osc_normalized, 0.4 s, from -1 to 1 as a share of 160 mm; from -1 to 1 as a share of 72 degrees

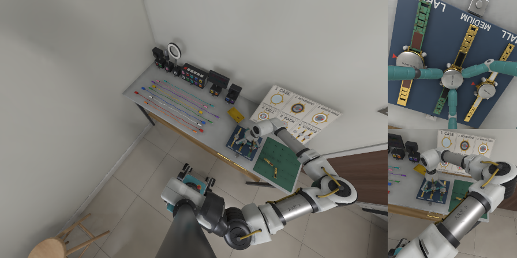R 543 -176 2, 0 0 -100, 21 98 0, 35, tips 0 -23 166, 20 12 167, -21 13 167. Base. Camera 136 20 952, 31 18 -93, 49 -87 -1

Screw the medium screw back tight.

[0.003, 0.002, 0.001, 0.002, 0.001, 0.686, 0.58, 0.000, -0.006, 0.010, 0.000, 0.000, 0.000, -0.008, 0.003, 0.007, 0.000, 0.000, 0.000]
